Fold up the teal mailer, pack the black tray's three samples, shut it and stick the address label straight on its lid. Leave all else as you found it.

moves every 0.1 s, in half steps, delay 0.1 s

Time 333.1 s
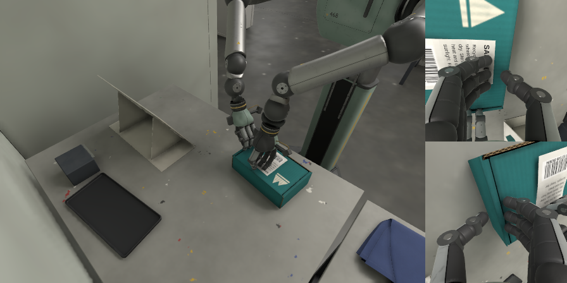C545 R531674422523589461542455421023t500479645i523519647m500520646r477519645e523567512 L537671391485598487423480439013t500516645i523485647m500485647r477485647e609561390

L519514515
L529512522
Rr500500503 L531510522i500495502m500495502
L531510520i500494502
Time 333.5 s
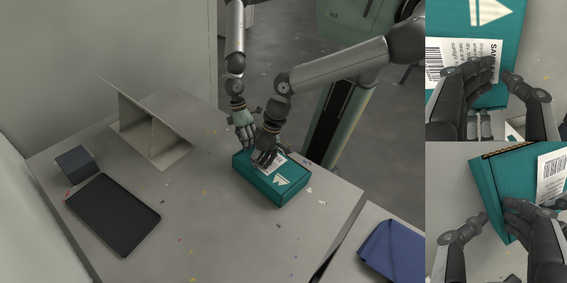C545 R531674422523589461542455422023t500479645i523519647m500519647r477519646e522566512 L540672393484598486424479439011t500516645i523488646m500487646r477487646e611560388

L531508520r500495502
Rr500500503 L533508522i500493503m500494503
L533510522r500494502
L533510524i500492503m500493503
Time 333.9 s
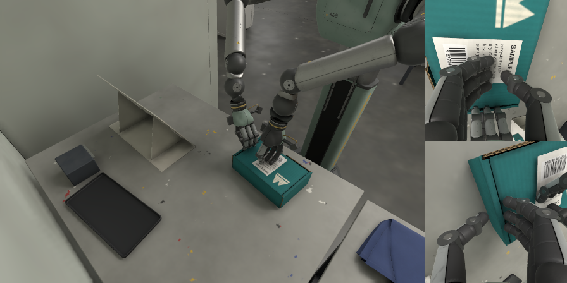C545 R531674422523589461543455422022t500479645i523519647m500519647r477519646e522566512 L546672398484598486424479439011t500516645i523488646m500487646r477487646e614559386

Rr500500503 L533510524
Rm500499500 L533510522r500495502
L535510522m500493502e510496493
L535510522i500493502
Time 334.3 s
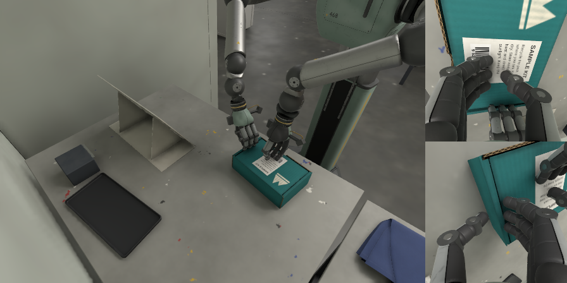C545 R531674422522589461543455422022t500479645i523519647m500519647r477519646e522566512 L552672403484598486424479439012t500516645i523486647m500486647r477485647e616559384

L527510518
hold
Rm500499499r500501503 Li500493501
hold
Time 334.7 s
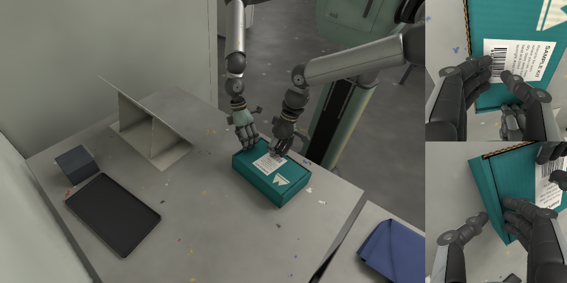C545 R531674422522589461543455422022t500479645i523519647m500519647r477519646e522567512 L556672406484598486424479439013t500516645i523485647m500485647r477485647e617558383

L506510500i500494501r500497501
R498518502t500497500i500503500m500503500r500505504 L506496500t500503500i500492501m500491501r500493501
R498502502t500493500i500507500m500507501r500509504 L506472498t500507500i500488501m500486501r500489501
R498484502t500490500i500510500m500511501r500514503 L509450486502500502500t500510500i500489500m500486500r500489500
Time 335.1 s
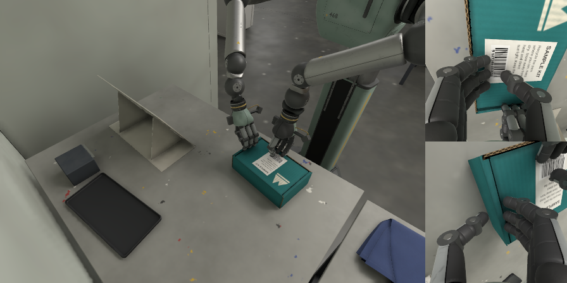C545 R531674422522589461542455421022t500479645i523519647m500518646r477520647e522566513 L557672407484598486424479439016t500516645i523481647m500483648r477483648e617558383

R504468504t500490500i500509500m500510500r500515500 L522442471504500504500t500512500i500493499m500492499r500491499
R507452518r500506498 L538446456506500504500t500512500i500495499m500495499r500493499
R510450537t500496500r500500497e488460529 L549454445506500504500m500498499e580472458
R509452549 L551462439506500506500t500505500e588478461
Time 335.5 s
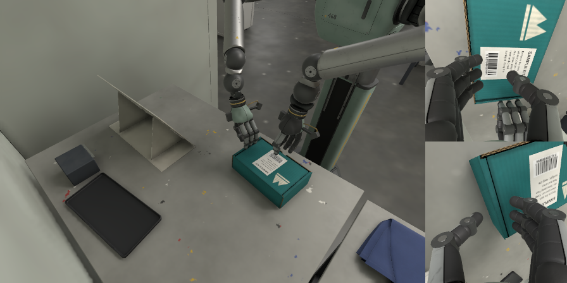C545 R531668423523590464542457420042t500469645i523529647m500529647r477534649e521562515 L561661400482598489424479438039t500527645i523471647m500470647r477472647e628551377

R507458552 L552468435508500506500e592488465
R505460556 L550468431508500506500e604502466
R507460556 L550466429508500506500e606512472
R509462557 L552466433508500504500e595512481
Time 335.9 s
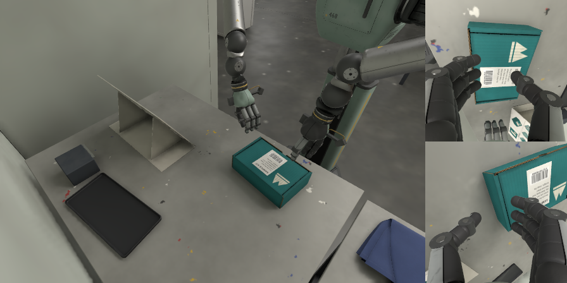C545 R532658434522590463542457420045t500468645i523530647m500530646r477531647e518553526 L572653386477597494425479437045t500532645i523469647m500469647r477469647e650547369

R511460559 L552464433508500504500e589506489
R508468544 L539474450506500504500e564500496
R503484522 L519488479e524502499
hold
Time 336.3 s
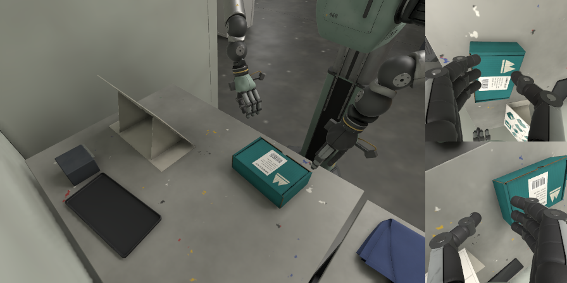C545 R534650446522590463542457420045t500468645i523530647m500530646r477531647e517547538 L582646373473596500426480436045t500532645i523469647m500469647r477469647e670549366

hold
hold
hold
R504498504
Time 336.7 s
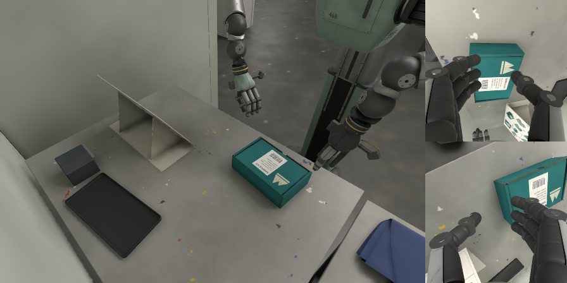C545 R534650446522591464542458420045t500468645i523530647m500530646r477531647e517547539 L582646372474596500426480436045t500532645i523469647m500469647r477469647e670549366

R504496506
R504498504
hold
hold
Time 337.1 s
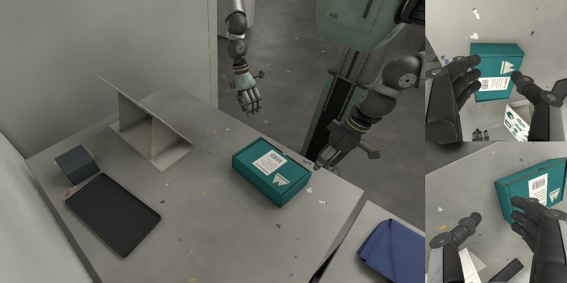C545 R534649447522591464542458420045t500468645i523530647m500530646r477531647e517546539 L583646372473596500426480436045t500532645i523469647m500469647r477469647e671549366

hold
hold
R502498504
hold
hold
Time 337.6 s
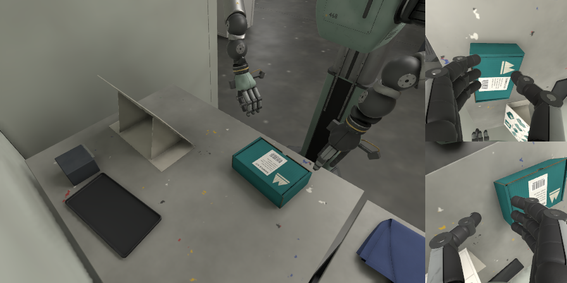C545 R534650446522591464542458420045t500468645i523530647m500530646r477531647e517546539 L583646372474596500426480436045t500532645i523469647m500469647r477469647e671549366

hold
L502498502
hold
hold
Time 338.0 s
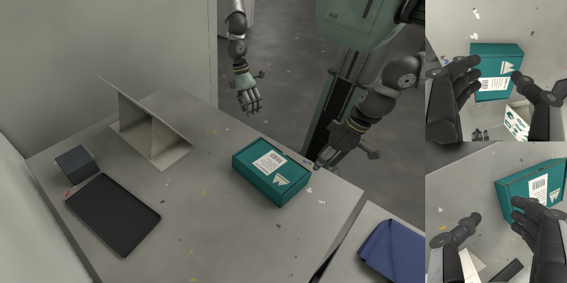C545 R534650447522591464542458420045t500468645i523530647m500530646r477531647e517546539 L583646372474596500426480436045t500532645i523469647m500469647r477469647e671549366

hold
hold
hold
hold
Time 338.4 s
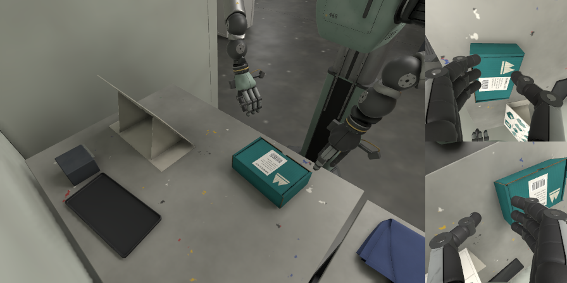C545 R534650447522591464542458420045t500468645i523530647m500530646r477531647e517546539 L583646372474596500426480436045t500532645i523469647m500469647r477469647e671549366

done
